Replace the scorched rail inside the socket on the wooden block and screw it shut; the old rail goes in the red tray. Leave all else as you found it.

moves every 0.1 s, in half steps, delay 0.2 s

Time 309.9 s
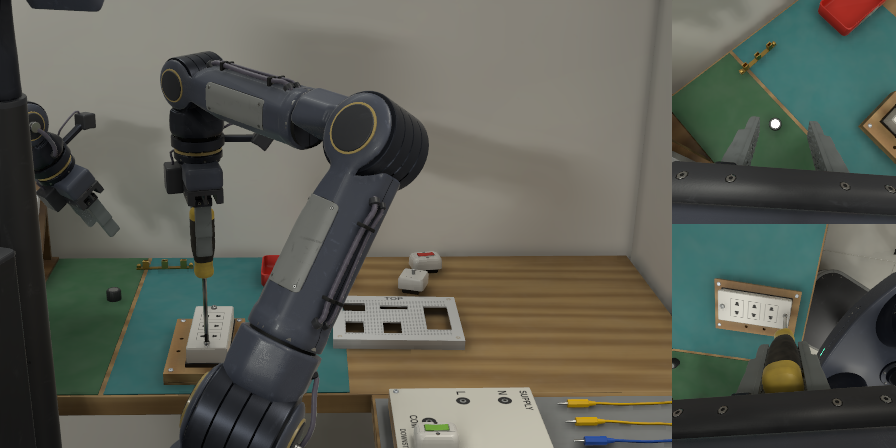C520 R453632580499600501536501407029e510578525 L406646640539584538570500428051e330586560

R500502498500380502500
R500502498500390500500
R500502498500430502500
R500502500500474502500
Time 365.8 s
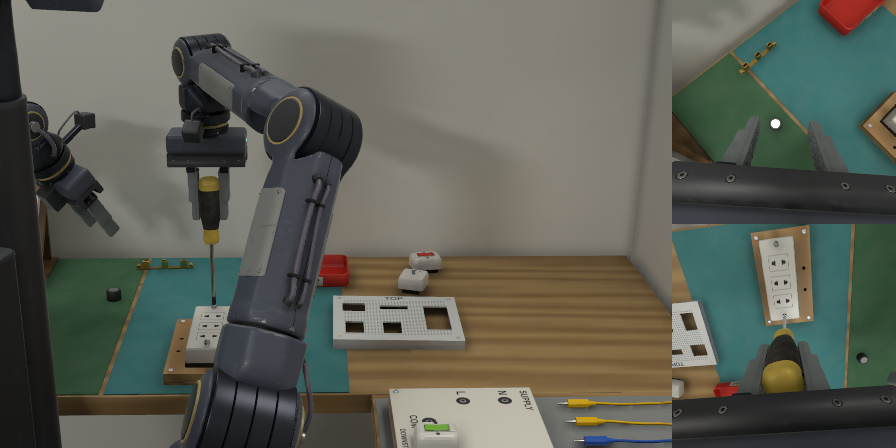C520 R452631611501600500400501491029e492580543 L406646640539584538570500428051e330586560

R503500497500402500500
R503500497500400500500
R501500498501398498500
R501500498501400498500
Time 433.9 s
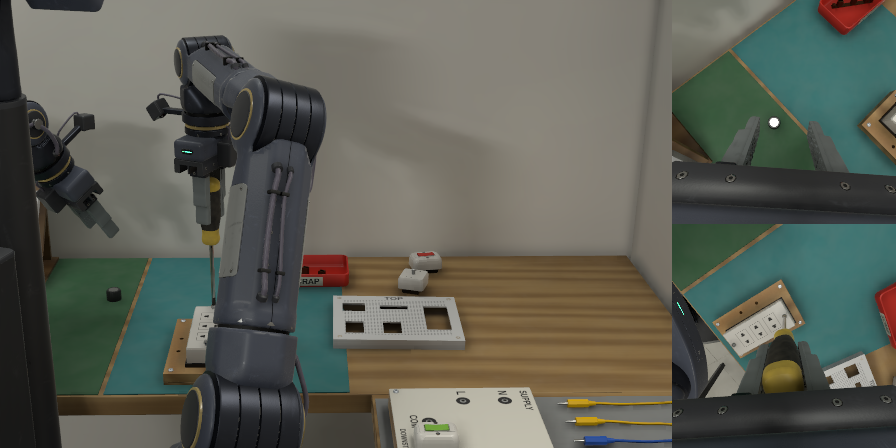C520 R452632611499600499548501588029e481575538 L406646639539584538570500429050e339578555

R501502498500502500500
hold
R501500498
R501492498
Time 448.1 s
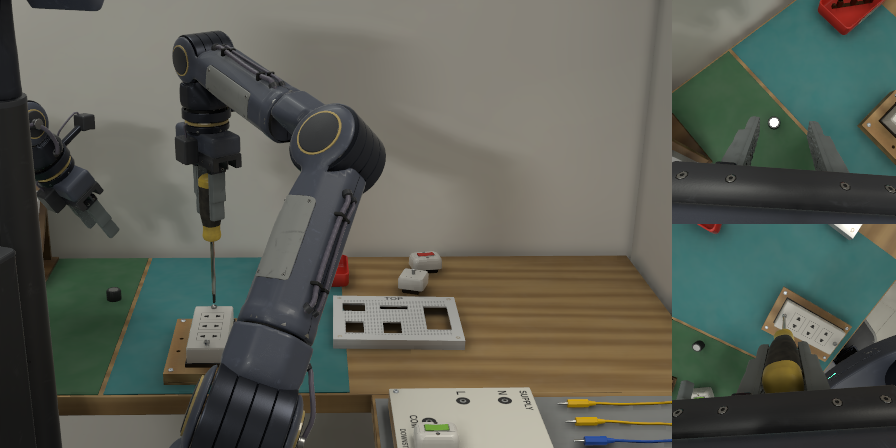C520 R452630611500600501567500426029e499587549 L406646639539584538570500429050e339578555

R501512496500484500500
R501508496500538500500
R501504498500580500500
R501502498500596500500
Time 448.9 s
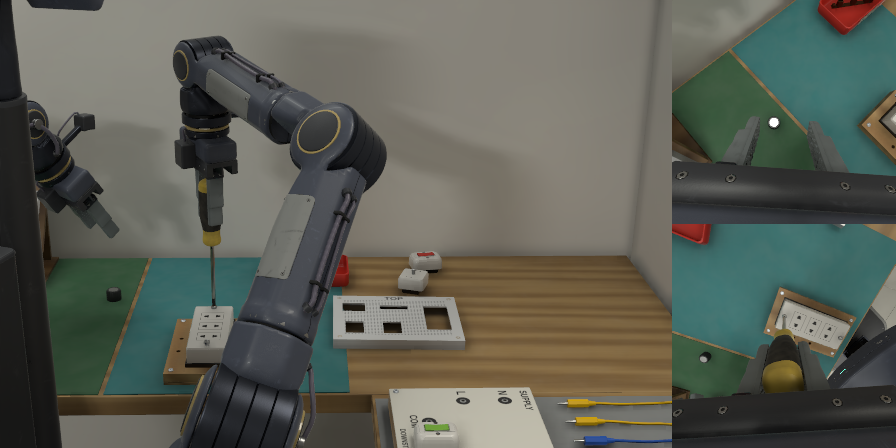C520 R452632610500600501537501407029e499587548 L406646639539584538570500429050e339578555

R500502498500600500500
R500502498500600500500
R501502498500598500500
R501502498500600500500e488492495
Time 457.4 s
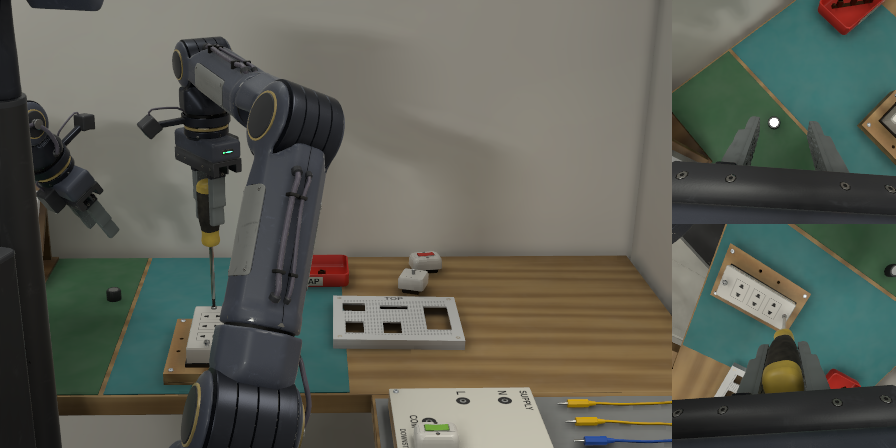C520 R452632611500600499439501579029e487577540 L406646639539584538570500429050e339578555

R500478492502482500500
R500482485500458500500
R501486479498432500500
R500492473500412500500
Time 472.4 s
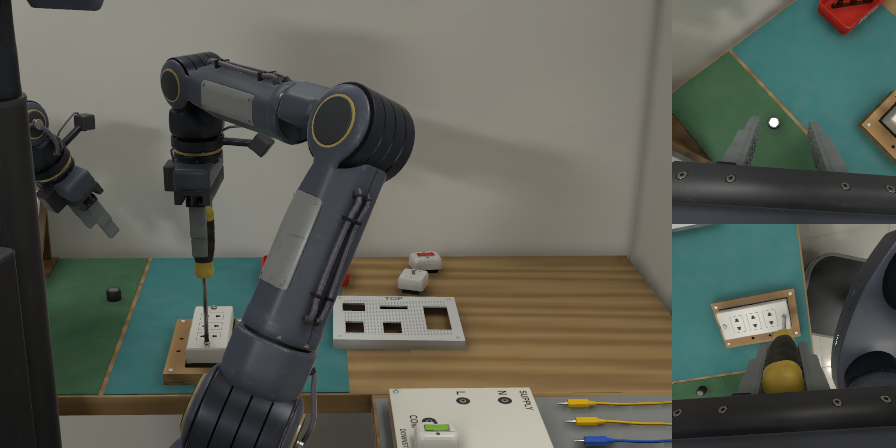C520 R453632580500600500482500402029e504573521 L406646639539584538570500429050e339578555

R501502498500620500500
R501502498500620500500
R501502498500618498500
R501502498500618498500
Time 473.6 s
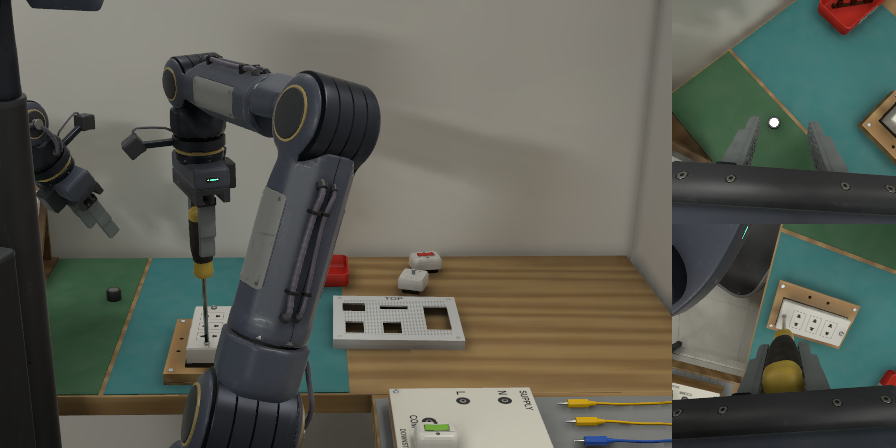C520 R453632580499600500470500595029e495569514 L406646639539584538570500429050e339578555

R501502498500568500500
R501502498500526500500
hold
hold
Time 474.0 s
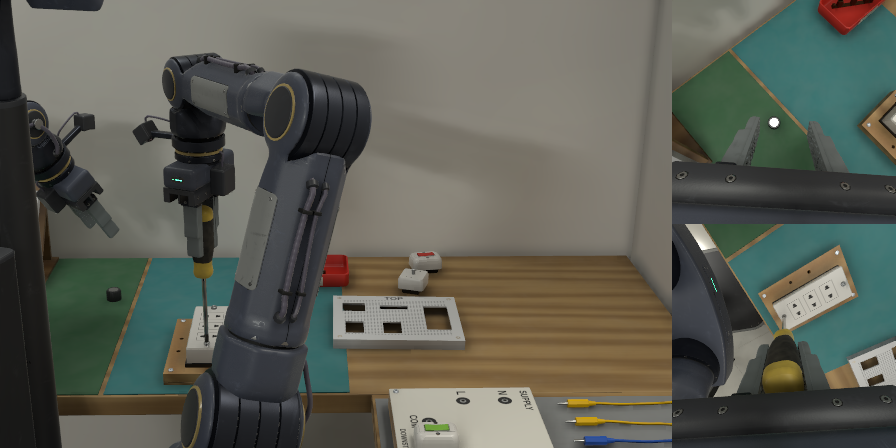C520 R453632580499600500542500591029e493568513 L406646639539584538570500429050e339578555

R501492498
R501484498500492500500
R500486498500452500500e510504506
R500496498500408500500
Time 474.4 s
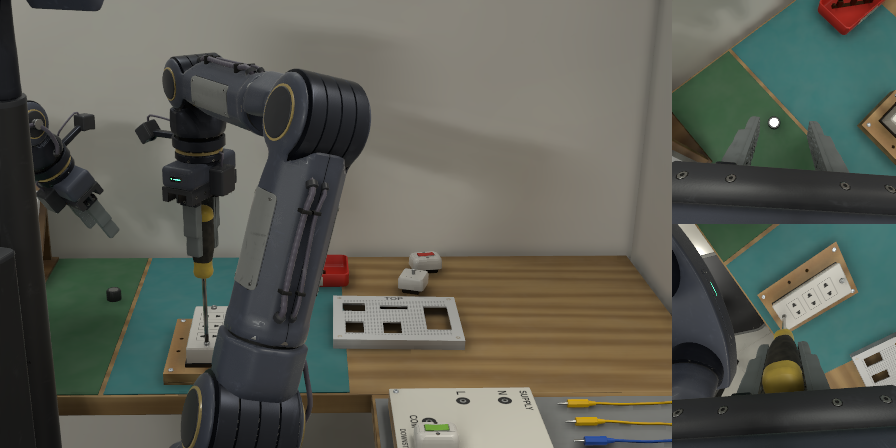C520 R453632580499600500544501590029e493568513 L406646639539584538570500429050e339578555

R501500498500386500500
R501498496500380500500
R501498498500382500500
R500500498500382500500
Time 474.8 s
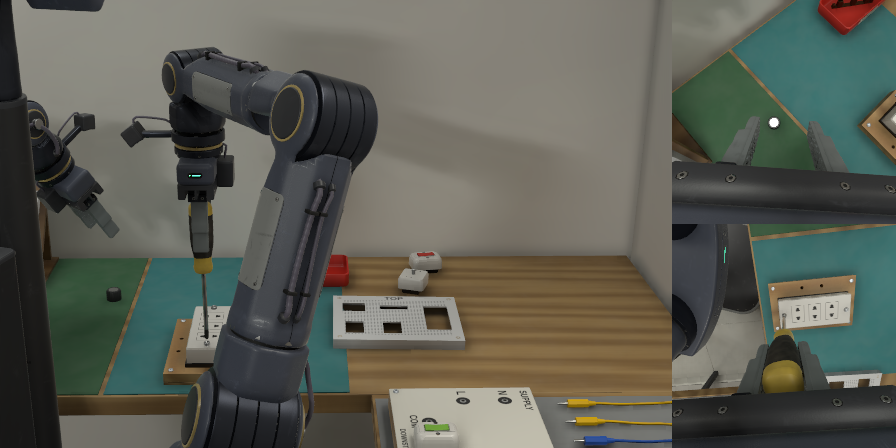C520 R453630580500600499487501599029e495569514 L406646639539584538570500429050e339578555

R500500498500386500500
R501498498500382500500
R501498498500382500500
R501498498500382500500
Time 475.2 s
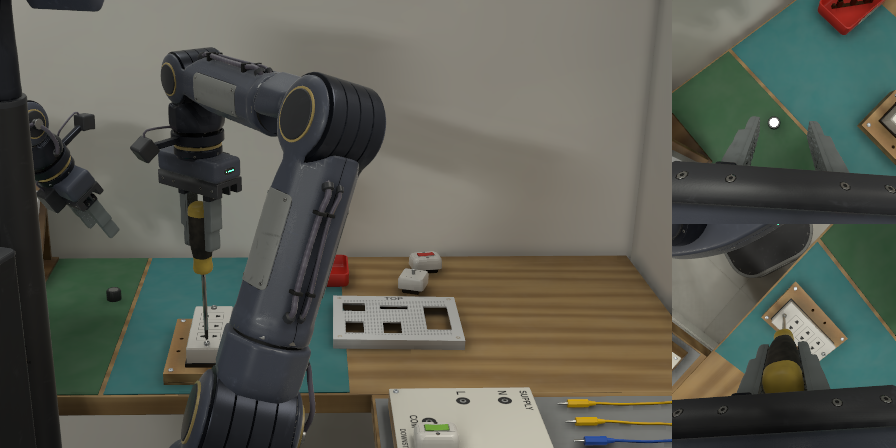C520 R453630580500600499415500553029e497570516 L406646639539584538570500429050e339578555

R501498498500382500500e518510514
R500498498500384500500
R500500498500386500500
R500498498500384500500
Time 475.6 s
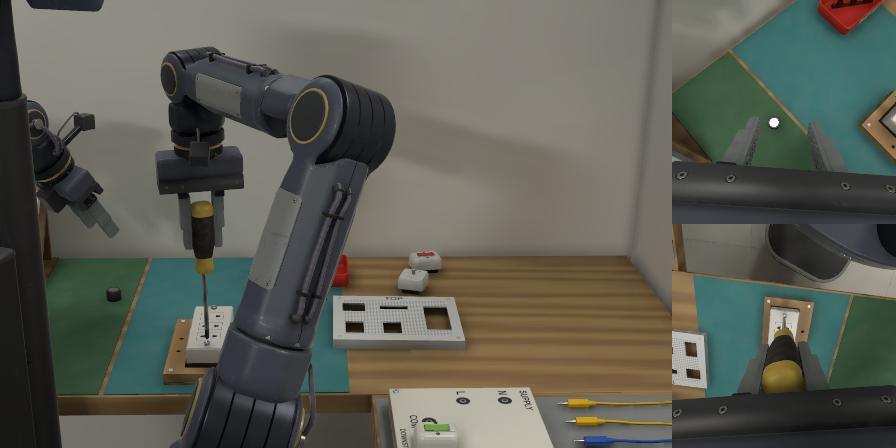C520 R453630580500600500406500466029e500571518 L406646639539584538570500429050e339578555

R501498498500380500500
R501500498502382500500
R501500498500384500500e521514517
R500498498500382500500
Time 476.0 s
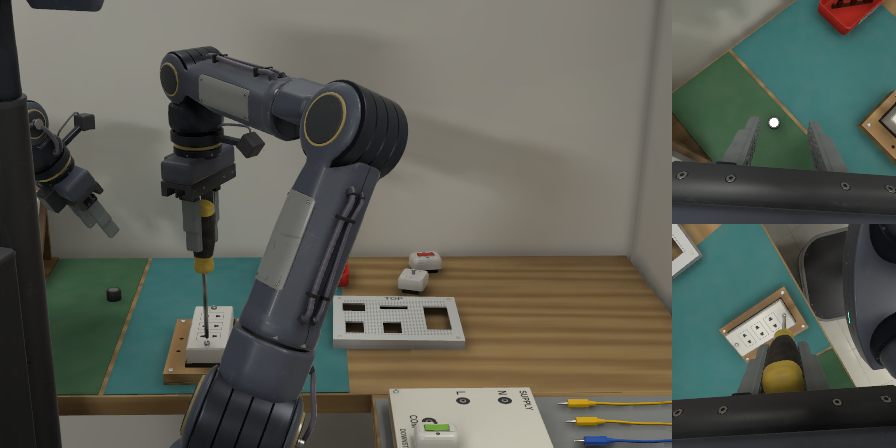C520 R453630580500600500466500406029e503573520 L406646639539584538570500429050e339578555

R500498498500384500500
R501498498500382500500
R501500498500384500500
R500500498500390500500e521524528
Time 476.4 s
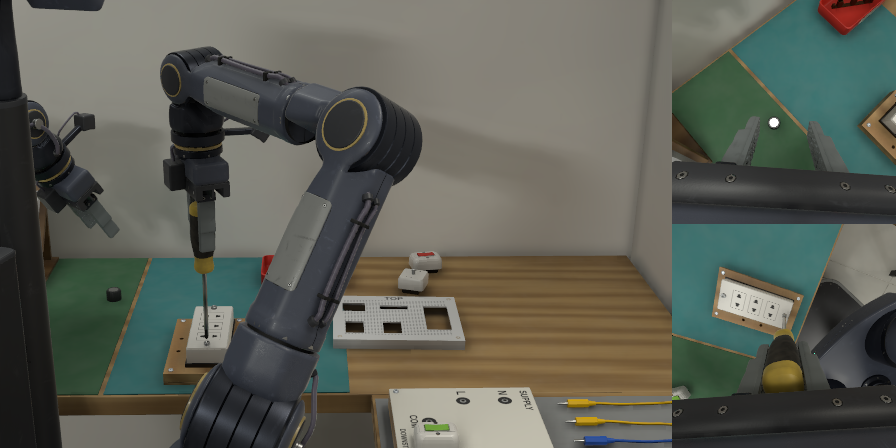C520 R453630580500600500552500415029e508576524 L406646639539584538570500429050e339578555

R500506498500432500500
R500512498500482500500
R499510496500546500500
R501504496502594500500
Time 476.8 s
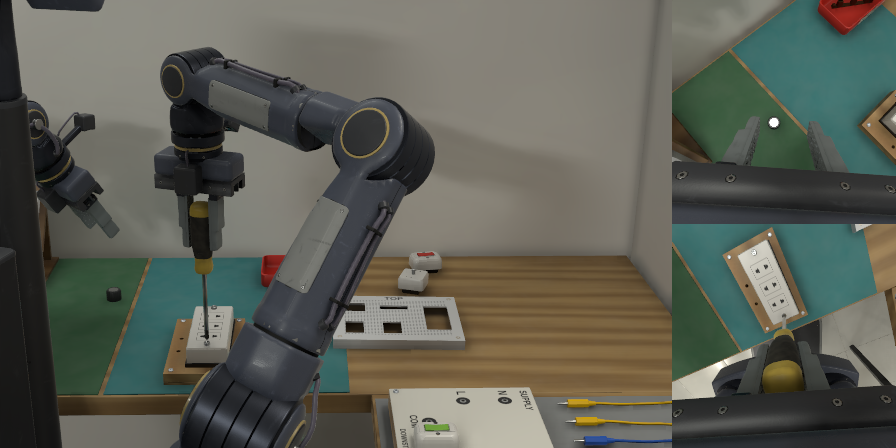C520 R453631580500600500596500471029e512580529 L406646639539584538570500429050e339578555

R501502498502616500500
R501502498500620500500
R502502500500616500500
R501502498500620500500
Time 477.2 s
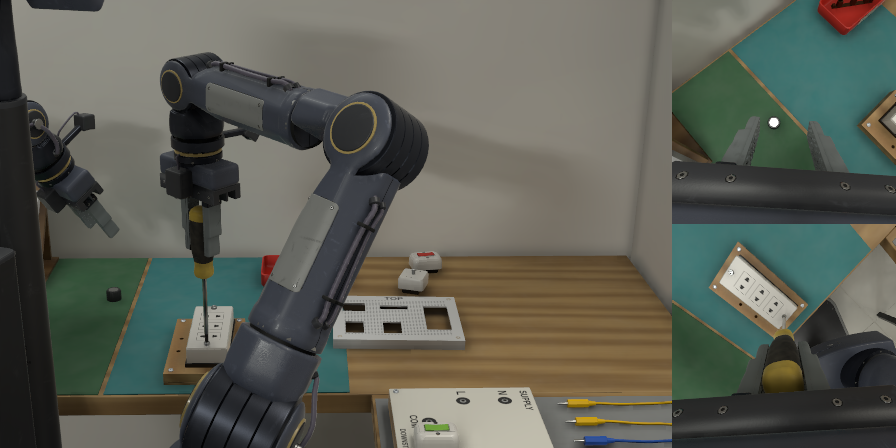C520 R453632580500600501565501424029e508577524 L406646639539584538570500429050e339578555

R501502498500620500500e485490489
R501502498500620500500
R501502498500618500500
R501502498500618500500
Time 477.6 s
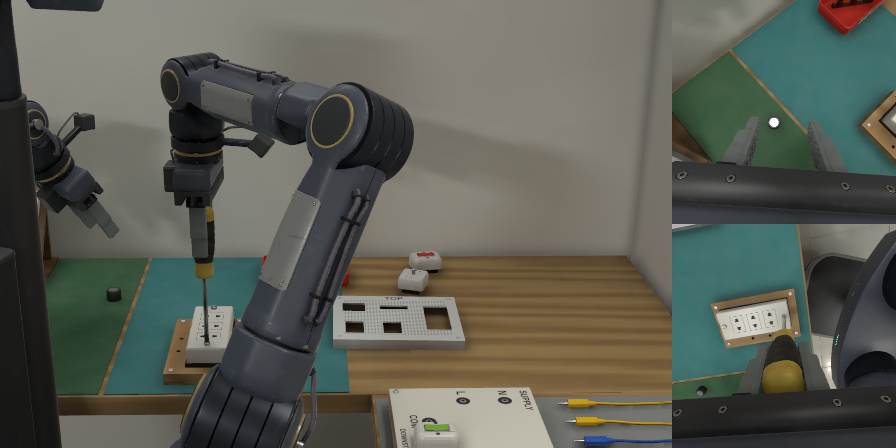C520 R453632580500600500482500402029e504574521 L406646639539584538570500429050e339578555

R501502498500620500500
R501502498500618500500
R500502498500618498500
R500502498500620498500
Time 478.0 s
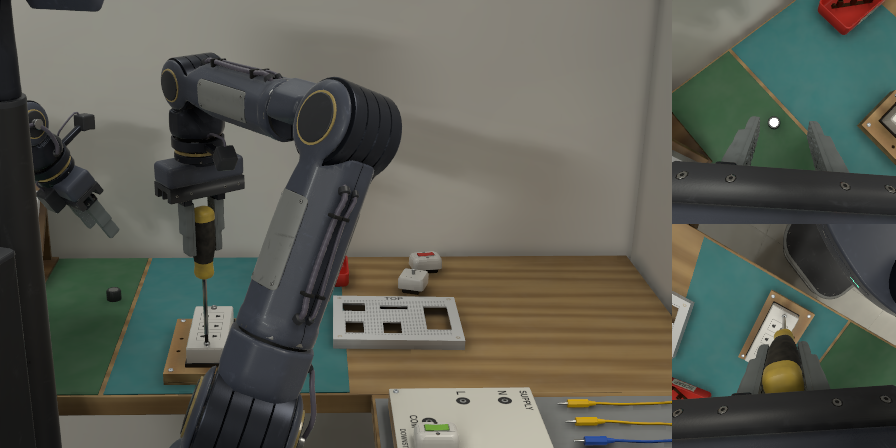C520 R453632580500600500412500452029e501571518 L406646639539584538570500429050e339578555

R501502498500618500500
R503502497500620500500
R501502498500618500500
R501502498500620500500
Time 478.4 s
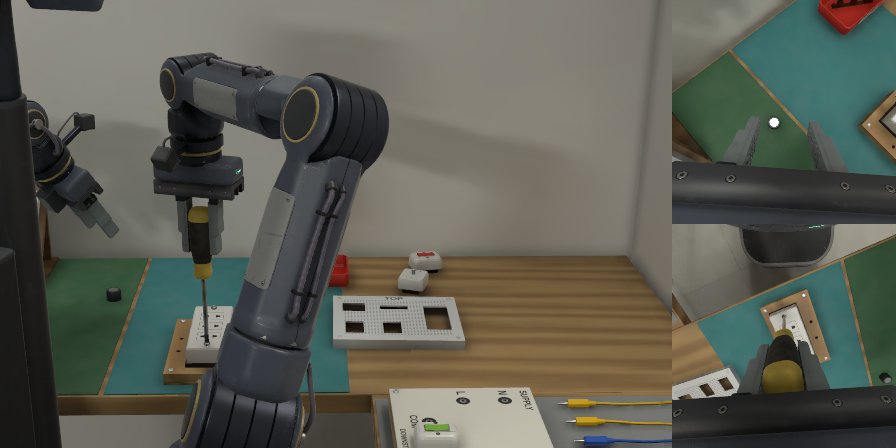C520 R453632580500600499407500538029e497570516 L406646639539584538570500429050e339578555

R501502498500620500500
R501502498500618500500e495498497
R501502498500620500500
R501502498500612500500
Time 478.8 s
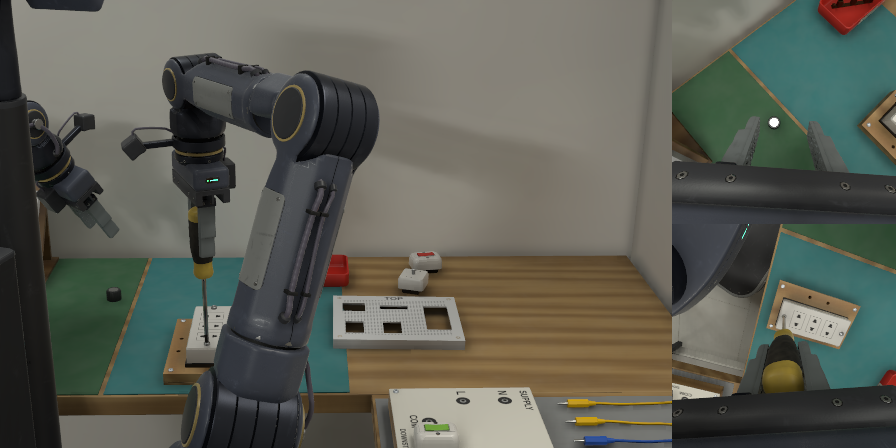C520 R453632580499600499470500595029e495569514 L406646639539584538570500429050e339578555

R499502496500570498500
R499502496500526498500
R501500498
hold
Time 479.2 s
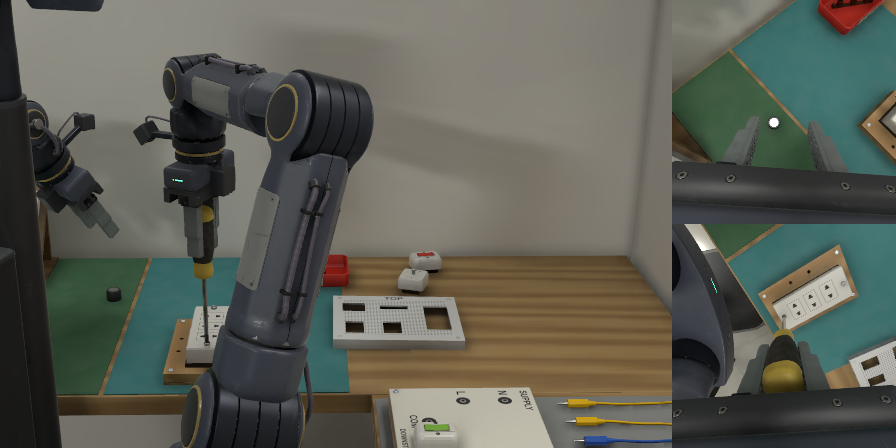C520 R453632580500600500542500591029e494568513 L406646639539584538570500429050e339578555

R501500498500500500500
R501492496
R501484498500492500500
R501486498500450500500
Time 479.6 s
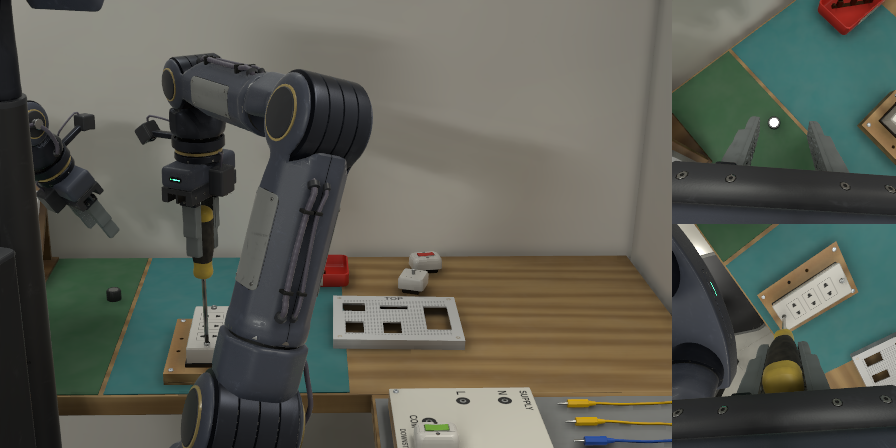C520 R453632580500600500544500590029e494568513 L406646639539584538570500429050e339578555

R500496498500406500500
R501500498500388500500
R501500498500386500500
R501498498500380500500
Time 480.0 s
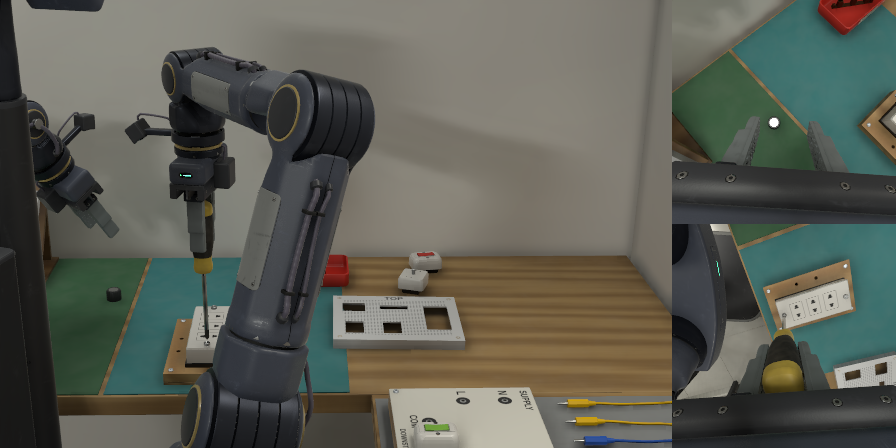C520 R453630580500600500508500600029e494568514 L406646639539584538570500429050e339578555

R501498498500380500500
R500498498500382500500
R500500498500384500500
R501500498500384500500e516508513
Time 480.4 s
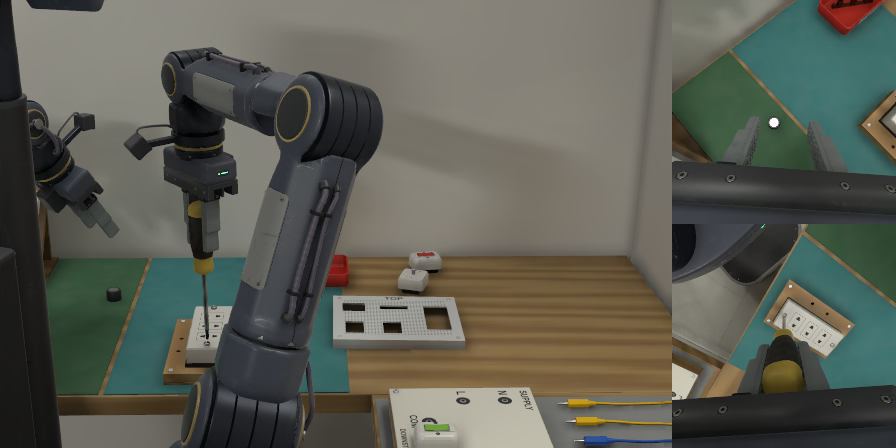C520 R453630580500600499429500570029e496569515 L406646639539584538570500429050e339578555

R501498498500382500500
R501498498500382500500
R500498498500380500500
R500498498500384498500
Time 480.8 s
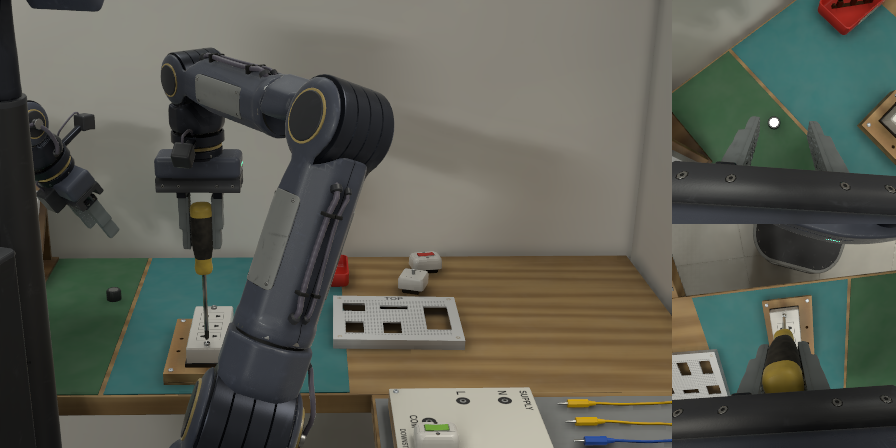C520 R453630580500600500401500490029e499571517 L406646639539584538570500429050e339578555

R501498498500384500500
R501500498500384500500e520512514
R501500498500382500500
R500498498500380500500
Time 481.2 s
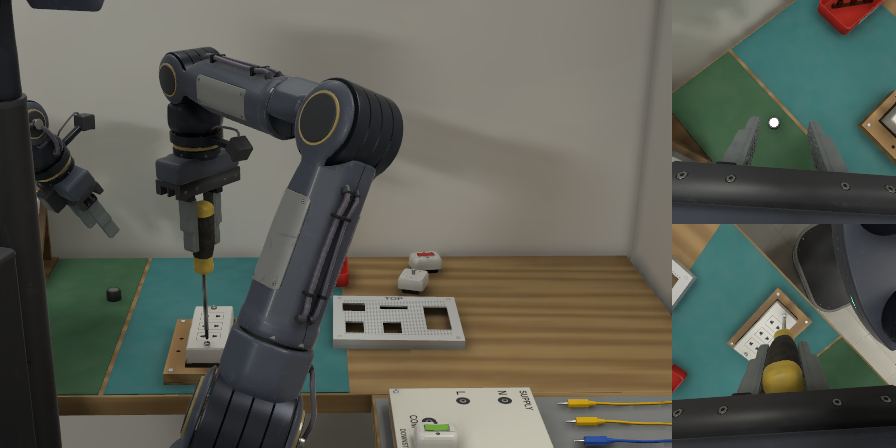C520 R453630580501600500445500416029e502572519 L406646639539584538570500429050e339578555

R500498498500380500500
R500498498500384500500
R501500498500386500500
R501498498500382500500e525522525
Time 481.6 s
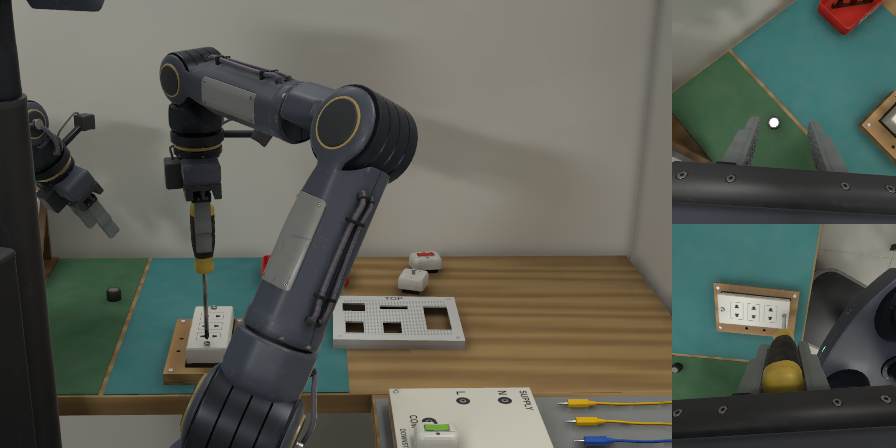C520 R453630580500600500532500405029e506575523 L406646639539584538570500429050e339578555

R500500498500390500500
R500506498500430500500
R499512496500482500500
R501510498500546500500
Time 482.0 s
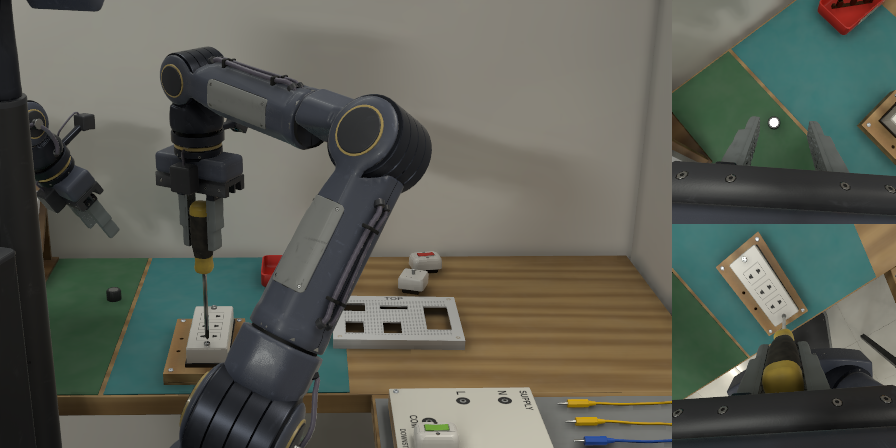C520 R453630580500600500592500461029e511579528 L406646639539584538570500429050e339578555

R501504498500594500500
R501502498500614500500
R501502498500618500500
R501502498500618500500
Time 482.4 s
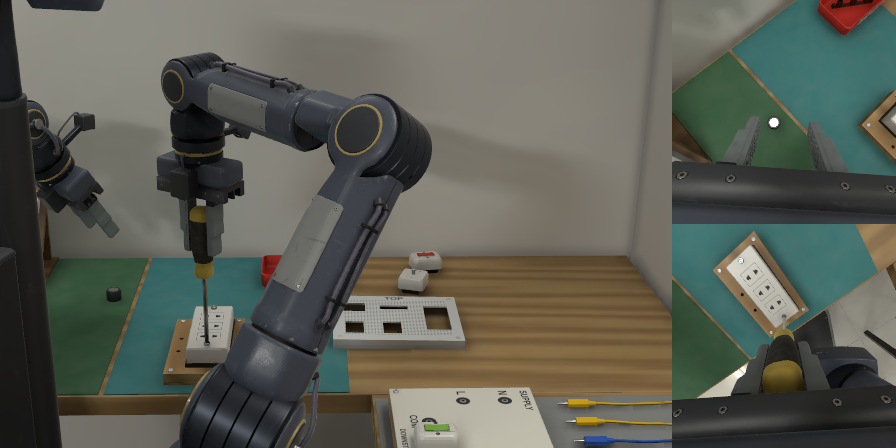C520 R453632580500600500580500440029e509578526 L406646639539584538570500429050e339578555

R500502498500618500500e483488488
R500502498500620498500
R501502498500620500500
R501502498502618500500
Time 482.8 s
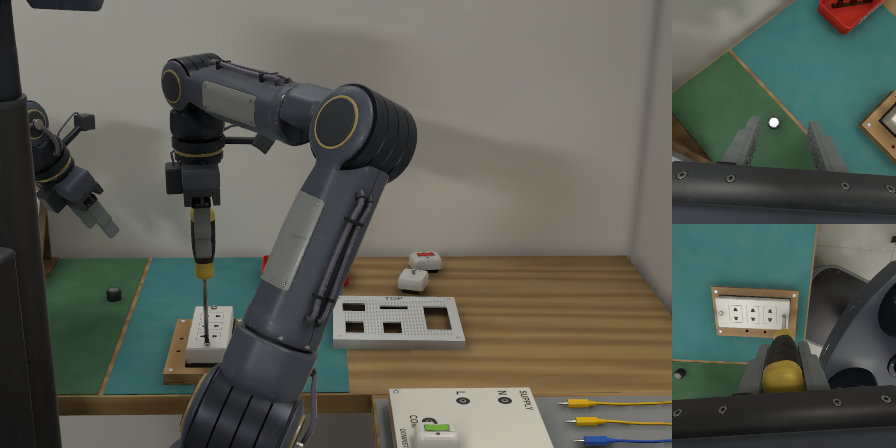C520 R453632580500600500505500400029e505574521 L406646639539584538570500429050e339578555

R501502498500618500500
R501502498500620500500
R501502498500620500500
R501502498500618498500
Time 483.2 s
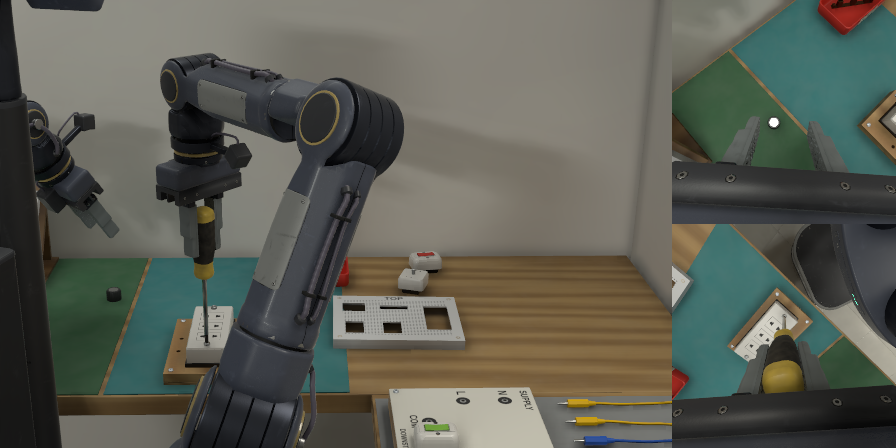C520 R453632580500600500426500433029e501572518 L406646639539584538570500429050e339578555

R501502498500620498500
R501502498500620500500
R501502498500620500500
R501502498500620500500e493496498
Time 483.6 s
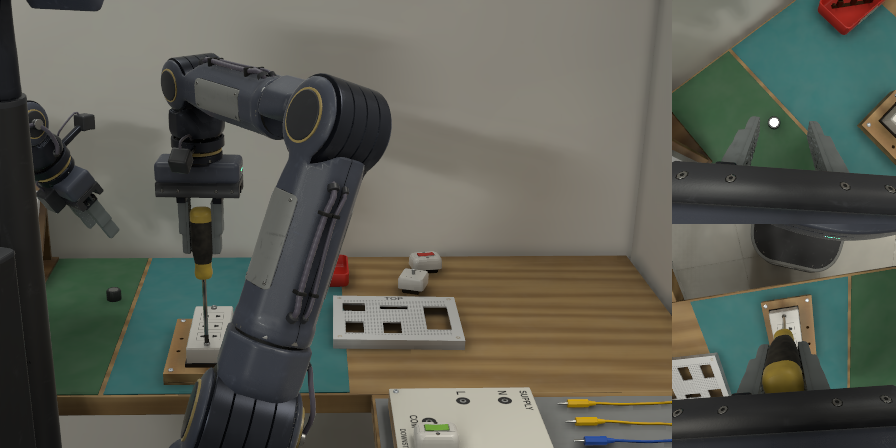C520 R453632580500600500401500515029e498570516 L406646639539584538570500429050e339578555

R501502498500618500500
R501502498500620500500
R499502496500618498500
R499502496500618500500
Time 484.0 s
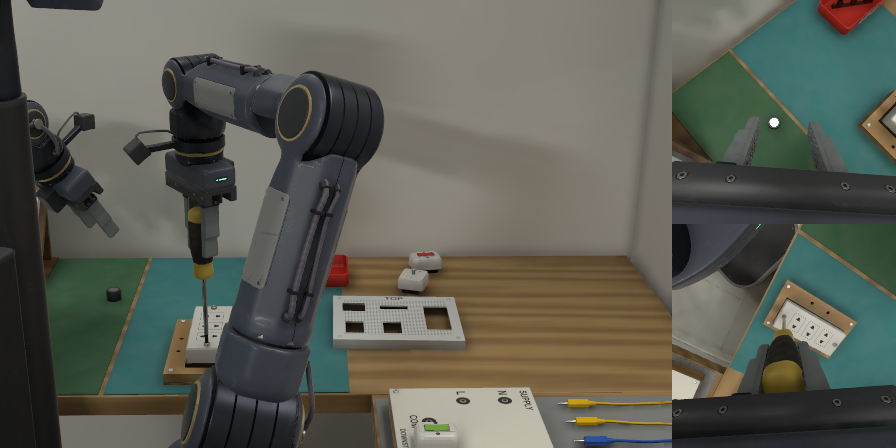C520 R453632580499600500451500587029e496569515 L406646639539584538570500429050e339578555

R501502498500610500500
R501502498500570500500
hold
hold
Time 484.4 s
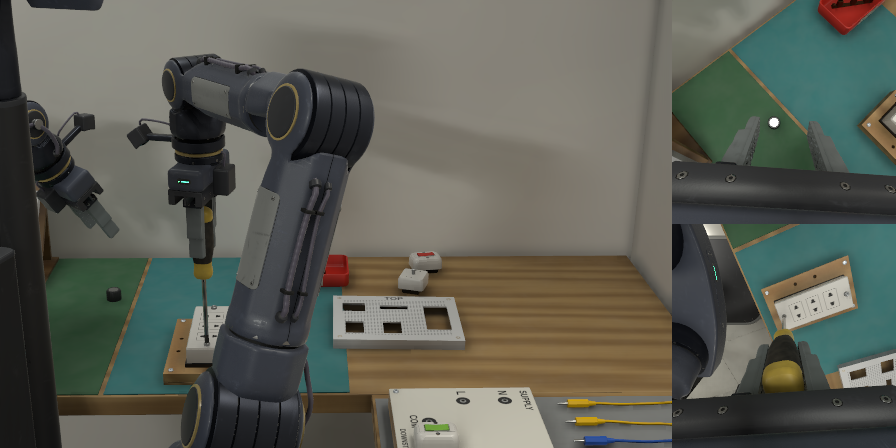C520 R453632580500600500533500594029e494568513 L406646639539584538570500429050e339578555

hold
R501492498
R501484498500492500500
R501486498500452500500
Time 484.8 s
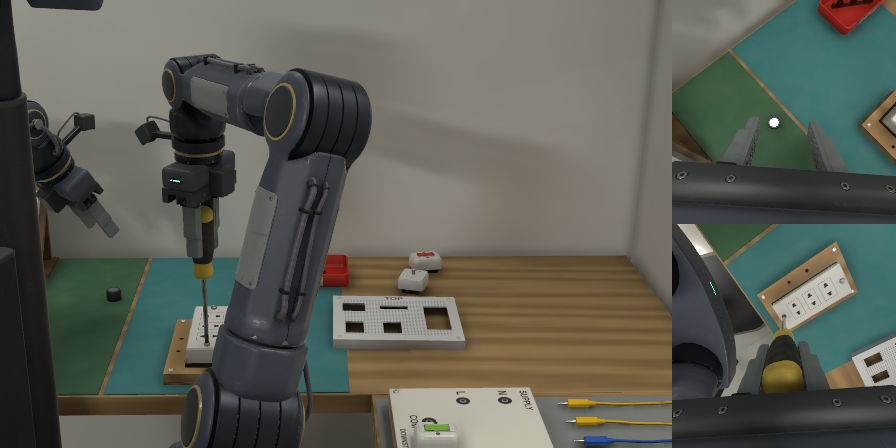C520 R453632580500600500544500590029e493568513 L406646639539584538570500429050e339578555

R500496498500408500500
R500500498500388500500
R501500496500382500500
R501498498500380500500
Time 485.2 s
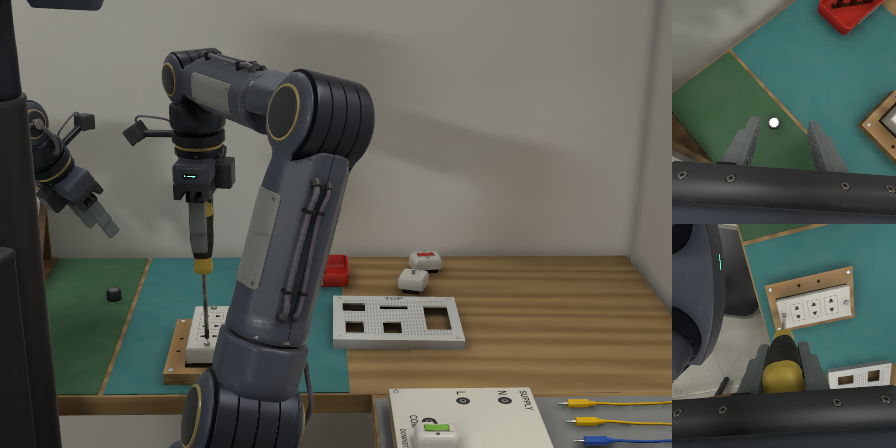C520 R453630580500600500499500600029e494568513 L406646639539584538570500429050e339578555

R501498498500382500500
R500498498500382498500e514508513
R500500498500382498500
R501500498500382500500
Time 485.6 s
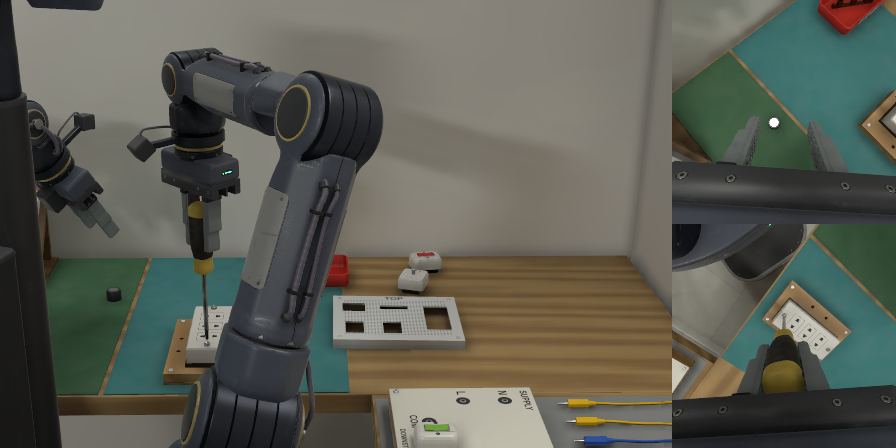C520 R453630580500600500422500562029e496569515 L406646639539584538570500429050e339578555

R501498498500382500500
R501498498500384500500
R500498498498382500500
R500498498500382500500
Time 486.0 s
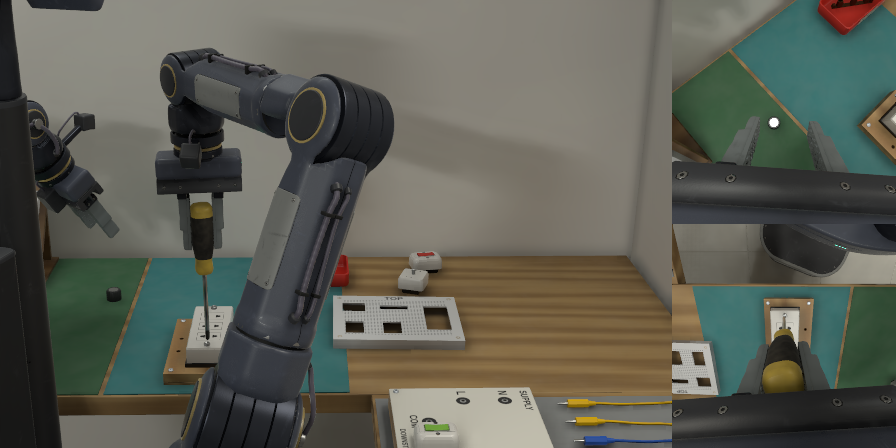C520 R453630580501600500402501478029e499570517 L406646639539584538570500429050e339578555

R501498498500384500500e518512514
R501498498500384500500
R501500498500382500500
R500500498500382500500
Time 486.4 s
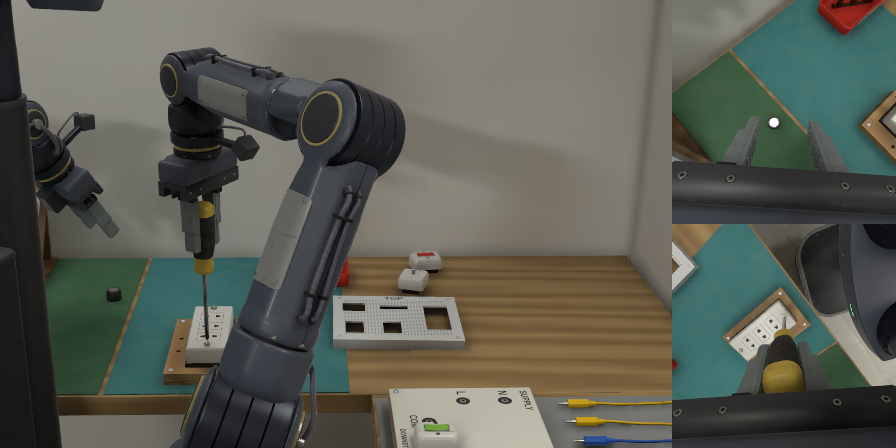C520 R453630580500600500455500411029e502572519 L406646639539584538570500429050e339578555

R500498498500384500500
R500498498500384500500e522516521
R500500498500382500500
R501500498500382500500
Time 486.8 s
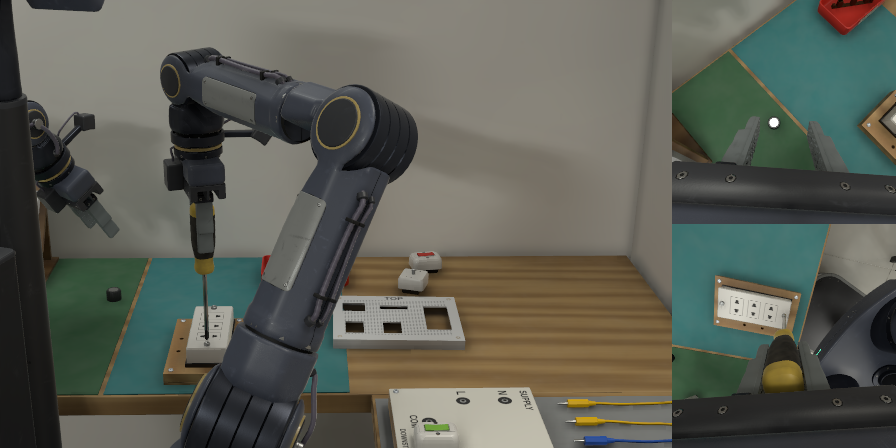C520 R453630580500600500541500409029e506575522 L406646639539584538570500429050e339578555

R501500496500390500500
R500506498500434500500
R500514498500484500500
R500510498500540500500
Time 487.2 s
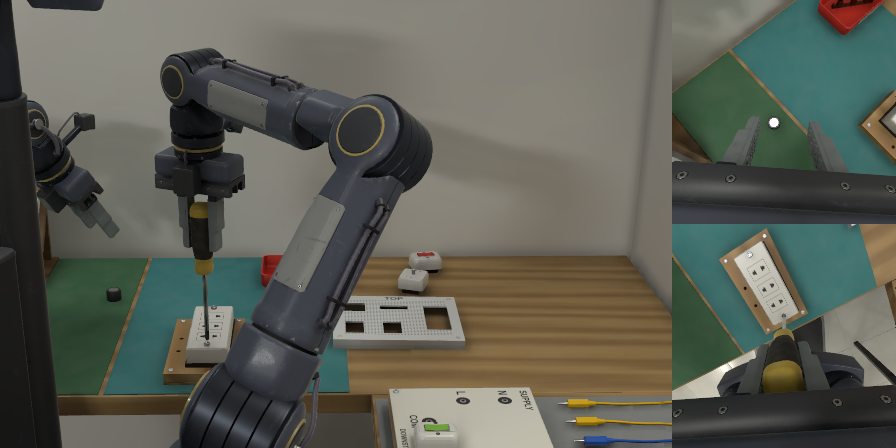C520 R453631580500600500595500468029e510579527 L406646639539584538570500429050e339578555

R501504498500584500500
R501502498500602500500
R501502498502606500500e485486483
R501502498500606500500
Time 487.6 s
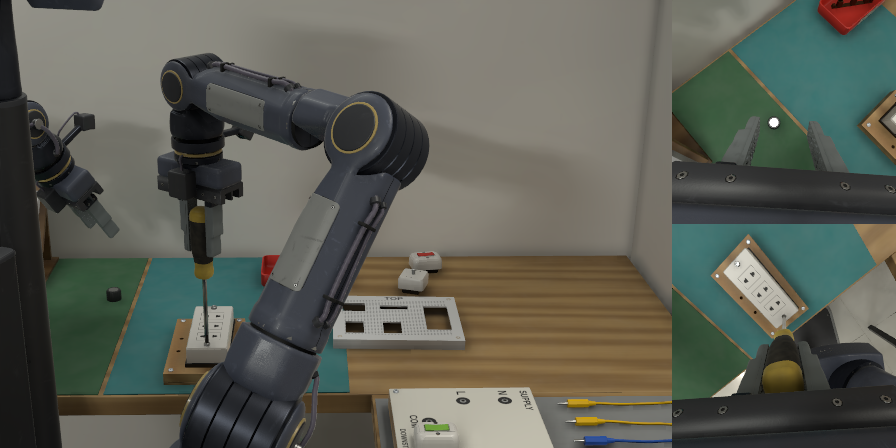C520 R453632580500600500577500436029e509578526 L406646639539584538570500429050e339578555

R501502498500604500500
R501504498500606500500
R500504498500606500500
R501504498500608500500
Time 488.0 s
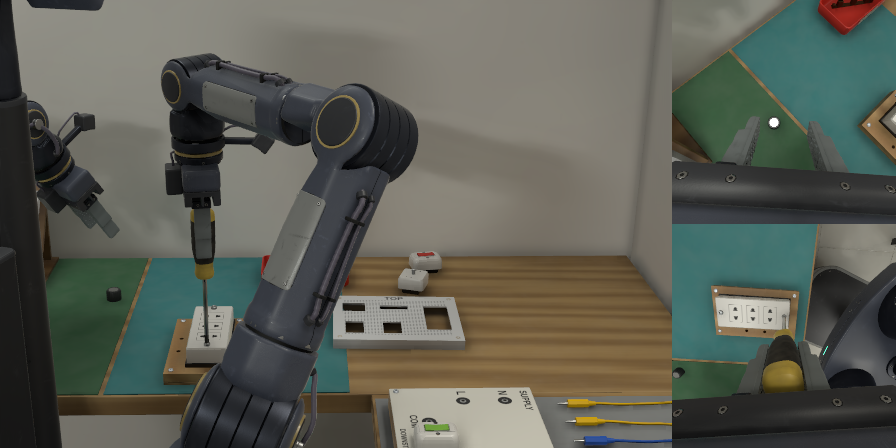C520 R453632580500600500508500400029e506574522 L406646639539584538570500429050e339578555

R501504498500606500500
R501504498500608500500
R501504498500606500500
R501504498500606500500
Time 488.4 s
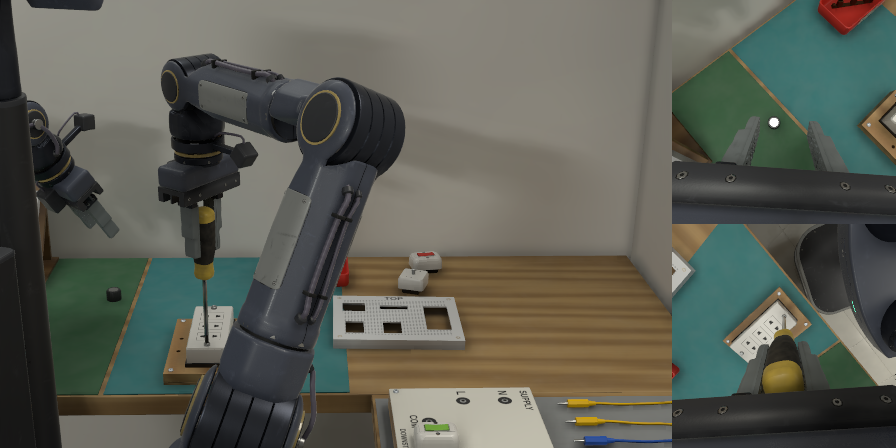C520 R453632580500600500434500425029e502572519 L406646639539584538570500429050e339578555

R501504498500606500500
R501504498500608500500
R501504498500600500500
R501504498500566500500
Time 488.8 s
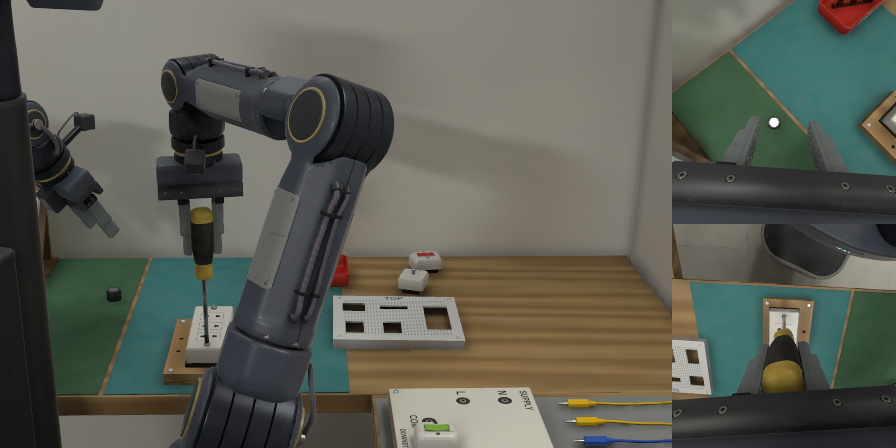C520 R453632580500600500400500493029e499570517 L406646639539584538570500429050e339578555

hold
hold
hold
R501504498500496498500
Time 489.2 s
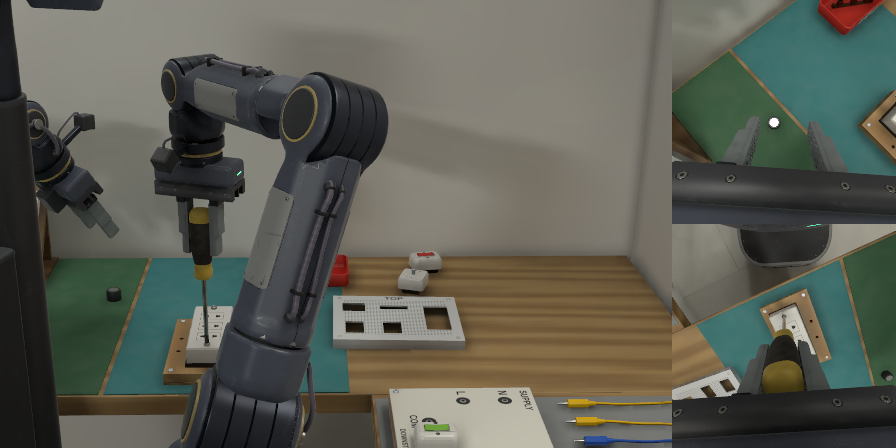C520 R453632580500600500404500529029e498570516 L406646639539584538570500429050e339578555

R501502498500490498500
R501492498500490500500
R501480498500496500500
R501470498
R500466498500502500500
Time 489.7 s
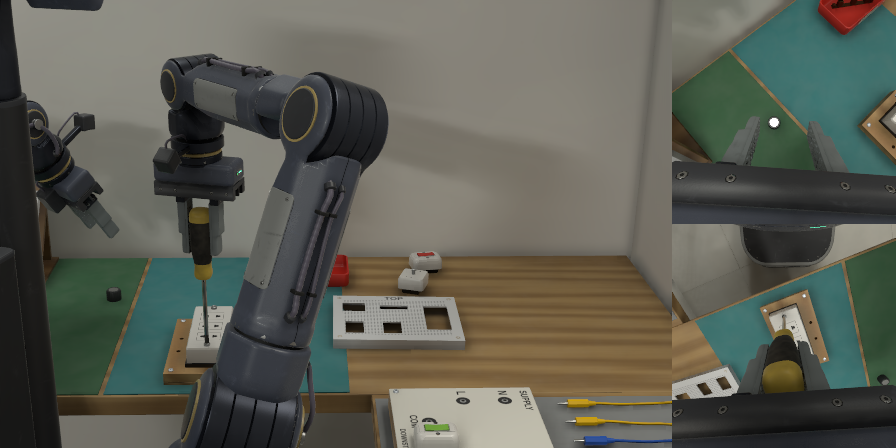C520 R453632580500600500403500524029e498570516 L406646639539584538570500429050e339578555

R502458501501508506500
R504456507503520512500
R508474515506540523500
R510492524505556536500
